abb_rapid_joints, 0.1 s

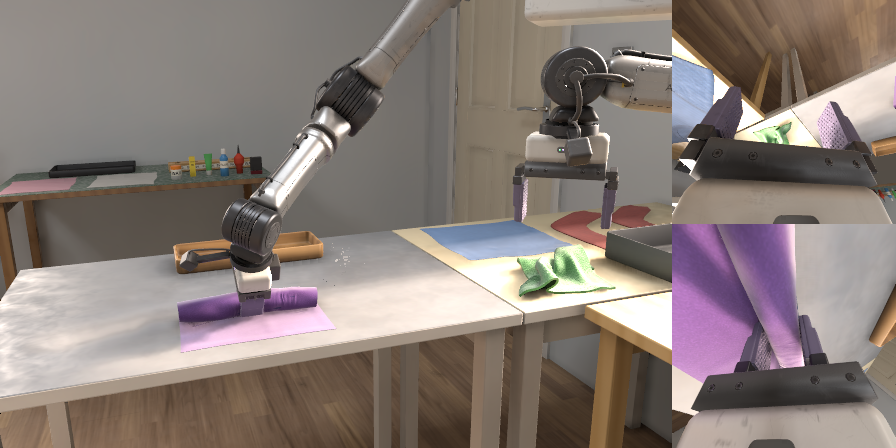R joints 18 36 -29 49 27 -81 49, 373 -549 29, -35 -32 -88, -65 -60 47, 36. L joints 43 10 -78 99 45 -97 80, 377 -45 226, 0 0 -100, 0 -100 0, 94. Torso joints 549. Base. Camera 1174 11 409, -87 -42 -25, -43 90 -2
T_ROB_R: MoveAbsJ [18.3,36.2,-28.7,49.5,26.6,-80.6,48.8], vmax, fine, tool0;
T_ROB_R: g_MoveTo 36.0;
T_ROB_L: MoveAbsJ [43.2,10.4,-77.7,99.1,44.7,-97.5,80.4], vmax, fine, tool0;
T_ROB_L: g_MoveTo 94.0;
Set_torso [549.0];
Set_base [0.0,0.0,0.0];

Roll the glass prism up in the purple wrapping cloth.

T_ROB_R: MoveAbsJ [10.5,40.0,-20.7,57.7,37.2,-72.1,43.8], vmax, fine, tool0;
T_ROB_R: g_MoveTo 52.0;
T_ROB_L: MoveAbsJ [43.1,10.4,-77.7,99.2,44.7,-97.5,80.4], vmax, fine, tool0;
Set_base [-0.1,-0.1,0.0];
